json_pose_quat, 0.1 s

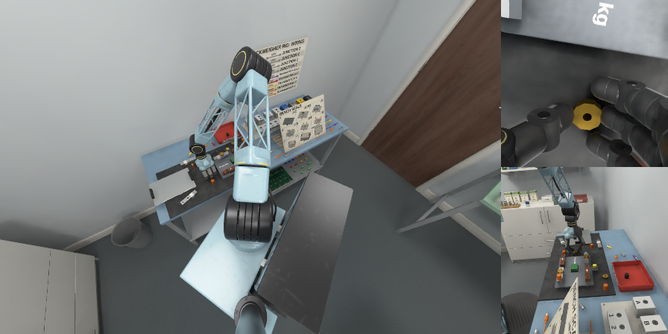R 523 -247 32, 0 0 -100, -92 40 0, 24, tips 0 -22 176, 30 15 177, 0 25 179, -30 13 177. Base. Camera -24 141 968, 28 -50 -82, -87 -49 0
{"arm": {"position": [0.523, -0.247, 0.032], "rotation": [0.000, -0.550, 0.835, 0.001], "gripper": 0.024, "thumb": [0.000, -0.022, 0.176], "index": [0.030, 0.015, 0.177], "middle": [0.000, 0.025, 0.179], "ring": [-0.030, 0.013, 0.177]}, "base": [0.000, 0.000, 0.000]}

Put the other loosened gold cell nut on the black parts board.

{"arm": {"position": [0.522, -0.248, 0.032], "rotation": [0.001, -0.550, 0.835, 0.000], "gripper": 0.025, "thumb": [0.000, -0.023, 0.175], "index": [0.030, 0.016, 0.177], "middle": [0.000, 0.026, 0.179], "ring": [-0.030, 0.014, 0.177]}}
